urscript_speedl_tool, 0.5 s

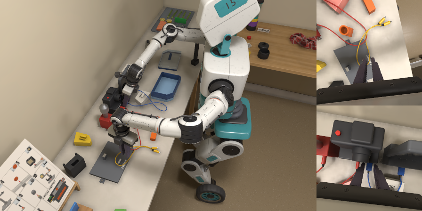R -186 1099 1075, -26 96 9, 32 0 95, 32. L -153 1061 699, 0 100 0, 86 0 -51, 16. Base. Camera 1928, 0 72 69, 100 0 0

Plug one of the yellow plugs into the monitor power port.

speedl(in_tool([0.000, 0.000, 0.000, 0.00, 0.00, 0.00]), a=5) # right
rq_move(192) # right
speedl(in_tool([-0.005, 0.001, 0.063, -0.01, -0.02, 0.07]), a=5) # left
rq_move(224) # left
set_base([0.000, 0.000, 0.000])
